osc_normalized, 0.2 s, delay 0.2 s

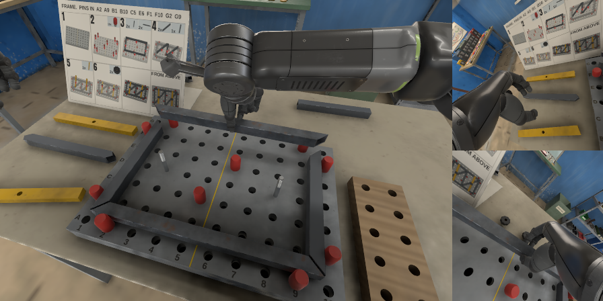R 525 -16 110, 0 0 -100, 97 -26 0, 19, tips 15 32 124, 23 66 125, 5 65 125, -10 43 56, -22 42 51. L 463 390 232, 0 0 -100, -96 -29 0, 40, tips 15 -19 125, 24 -74 125, 6 -74 126, -10 -40 66, -22 -39 59. Base. Head 0 41. Camera 143 2 439, 67 0 -75, 0 -100 0

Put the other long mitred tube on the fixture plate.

[0.000, 0.000, 0.000, 0.000, 0.000, 0.000, 0.91, 0.000, 0.000, 0.000, 0.000, 0.000, 0.000, 0.000, 0.000, 0.000, 0.000, 0.000, 0.000, 0.000, 0.000, 0.000, -0.002, 0.000, 0.001, 0.000, 0.000, 0.000, 0.17, 0.000, 0.000, 0.000, 0.000, 0.000, 0.000, 0.000, 0.000, 0.000, 0.000, 0.000, 0.000, 0.000, 0.000, 0.000, 0.000, 0.000, 0.000, 0.000, 0.000]
